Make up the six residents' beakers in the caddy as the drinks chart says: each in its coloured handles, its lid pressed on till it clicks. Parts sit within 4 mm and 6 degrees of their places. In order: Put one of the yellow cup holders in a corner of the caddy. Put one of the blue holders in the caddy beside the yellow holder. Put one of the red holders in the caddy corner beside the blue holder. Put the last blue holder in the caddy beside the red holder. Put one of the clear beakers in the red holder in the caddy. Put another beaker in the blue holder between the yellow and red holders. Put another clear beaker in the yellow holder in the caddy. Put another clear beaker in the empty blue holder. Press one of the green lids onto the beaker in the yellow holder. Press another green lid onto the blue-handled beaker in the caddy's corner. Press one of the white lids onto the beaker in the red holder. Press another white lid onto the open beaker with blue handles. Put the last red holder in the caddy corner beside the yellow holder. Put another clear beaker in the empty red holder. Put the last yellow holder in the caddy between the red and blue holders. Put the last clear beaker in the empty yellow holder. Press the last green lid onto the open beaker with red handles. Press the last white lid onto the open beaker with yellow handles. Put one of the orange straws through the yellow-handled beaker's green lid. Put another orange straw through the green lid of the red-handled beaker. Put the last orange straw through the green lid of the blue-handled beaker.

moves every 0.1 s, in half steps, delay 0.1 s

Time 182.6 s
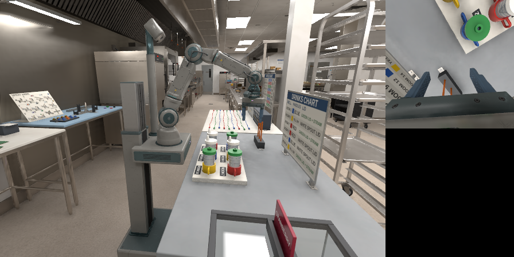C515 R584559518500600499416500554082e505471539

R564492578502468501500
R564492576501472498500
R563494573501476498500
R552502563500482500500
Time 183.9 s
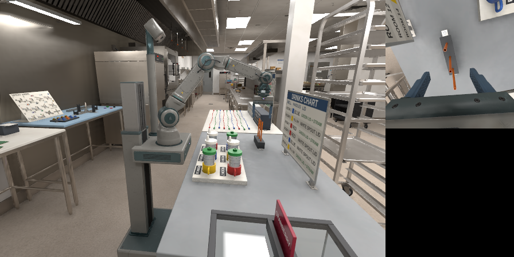C515 R603560542500600500404500529071e519481548

R500526500500500500483
R500532500
R500534500
R500528500
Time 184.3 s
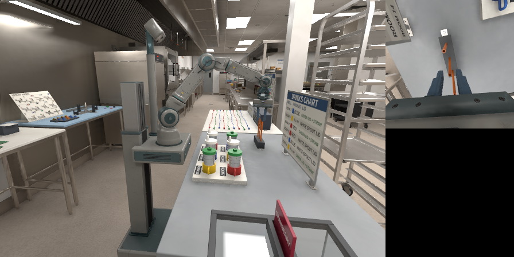C515 R603566542500600500404500528026e520482548

R498522499
R500514500
R500508500
hold
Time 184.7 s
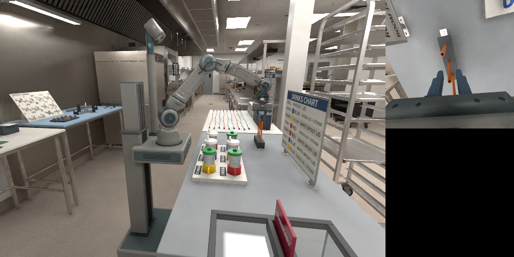C515 R603571542500600500404500528026e521483549

hold
hold
R500500500500502500481
hold
hold
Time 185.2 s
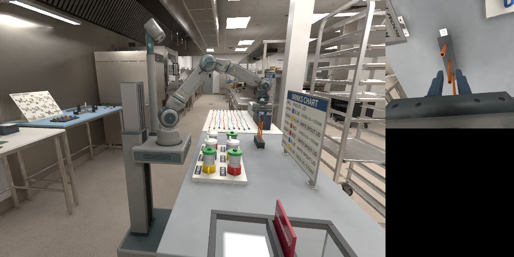C515 R603571542500600500404500529014e521483549

hold
R500488500
R500466500500498500497
R497440497
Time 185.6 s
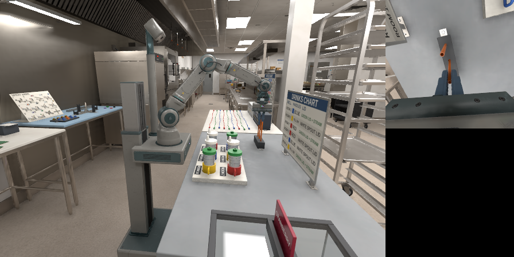C515 R603570542500600500404500529006e520482548

R496416494
R480414478500500500507
R457432453
R441450434
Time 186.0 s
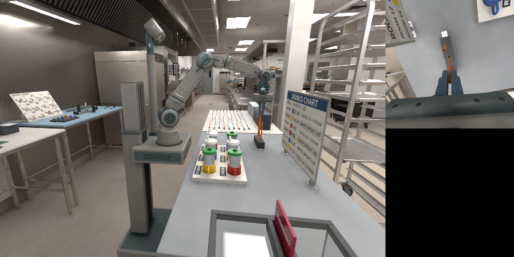C515 R601555540500600500404500528006e516479547

R433462425
R432466423
R431468425
R430468422
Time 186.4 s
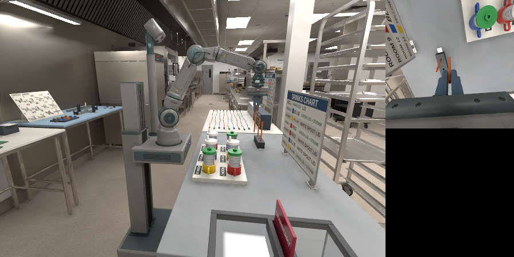C515 R588545524501600500404501528006e503471540

R429470424
R429472424
R430474422
R430476422
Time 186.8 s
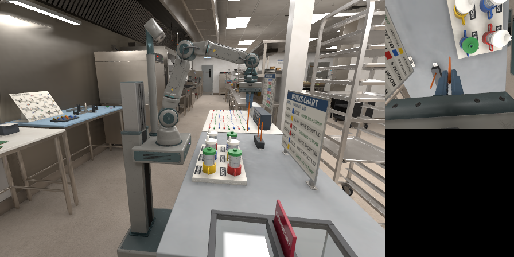C515 R572539507500600500404500528006e490466535

R431480420500502500500
R428482421
R428482421
R428484421
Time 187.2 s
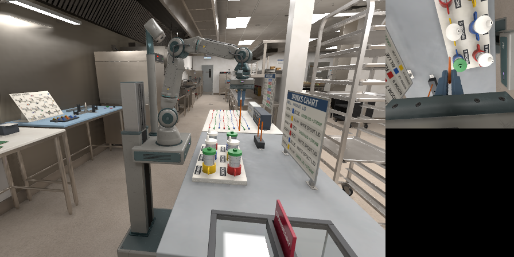C515 R557534490501600500404501529006e480463531

R430484422
R430482422
R428482421
R429484420
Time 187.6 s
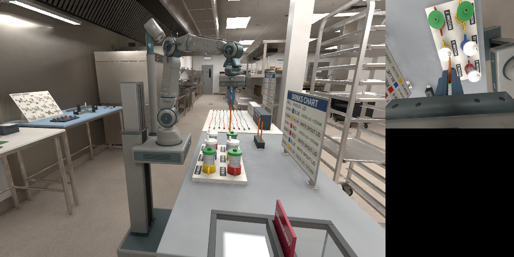C515 R539530471501600500404500529006e473462528

R431484420
R430486422
R431488425
R442498435
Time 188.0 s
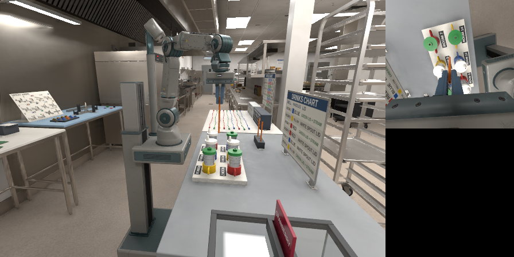C515 R526527456500600500404500529006e474463526

R460518456
R480524478
R493512491
hold
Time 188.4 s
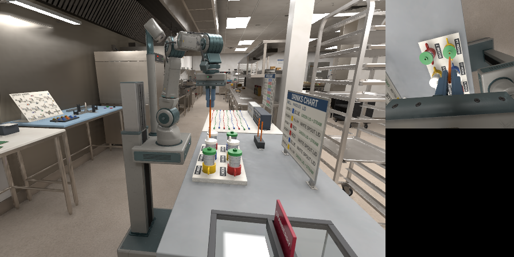C515 R516530445500600500404500529006e477463523

R500500500
hold
hold
R501516498
R501530496
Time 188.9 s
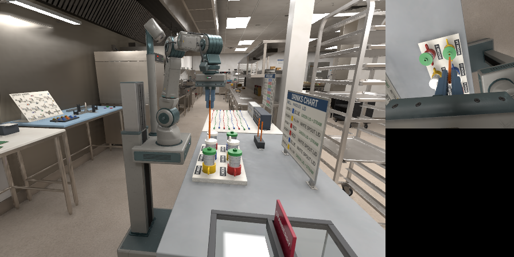C515 R516531445500600500404500529006e477463523

R501540498
R500542500
R500532500
R500520500
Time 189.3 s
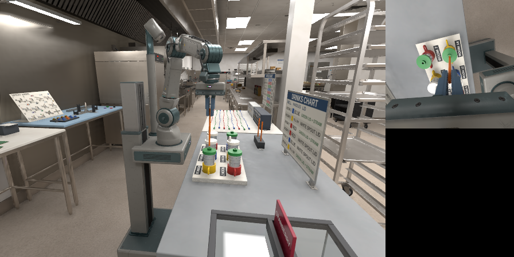C515 R516539445500600500404500529006e479464522

R500512500
R500508500
R500504500
hold
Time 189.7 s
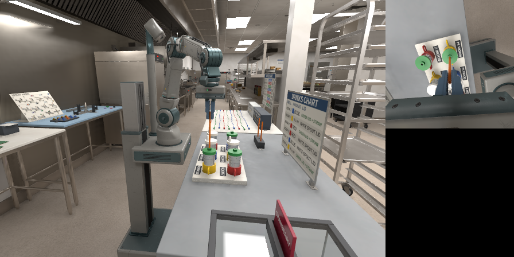C515 R517541445500600500404500529006e479464522

hold
R500512500
R500530500
R500550500
R498564499
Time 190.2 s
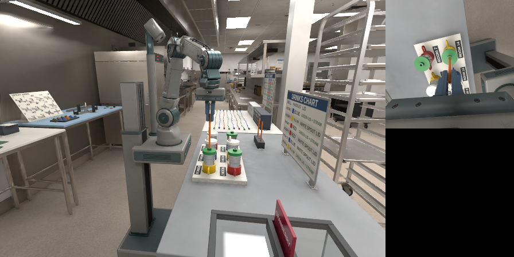C515 R516546445500600500404500529006e481464521

R498572499
R500574500
R500562500
R498548499
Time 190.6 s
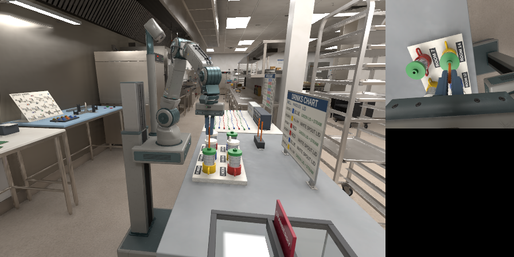C515 R516560445500600500404500529006e486466519

R499532502
R500518500
R500508500
hold
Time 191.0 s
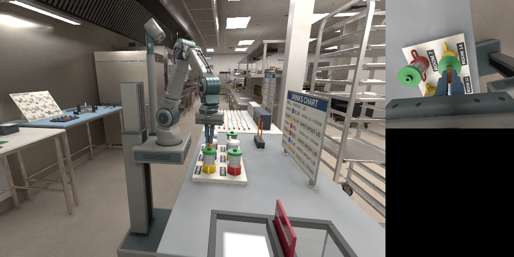C515 R516568445500600500404500529006e490467517

hold
R500500500500500500534
hold
hold
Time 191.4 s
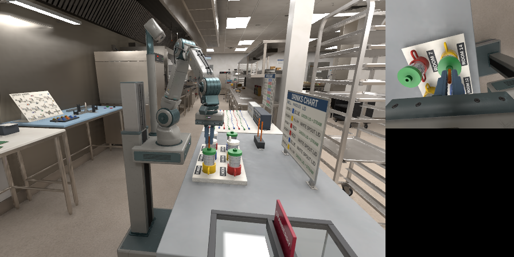C515 R516568445500600500404500529039e489467517

hold
R500490500
R501470503
R509448510
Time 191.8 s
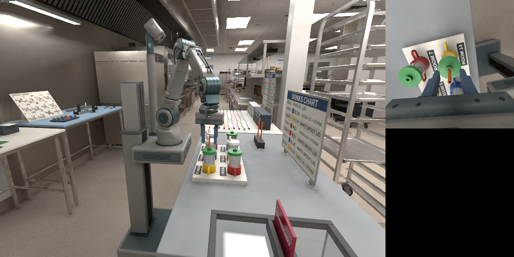C515 R516565445500600500404500529040e488467518

R522430521500498500500
R540430537
R555446555500498500500
R566466566500496500500
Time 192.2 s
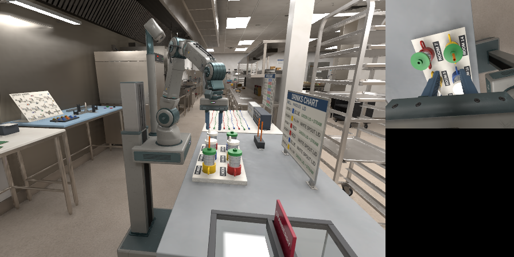C515 R522552451500600500404500528040e482464522

R573484570502496501500
R575496571502496501500
R575500571500494500500
R574500573
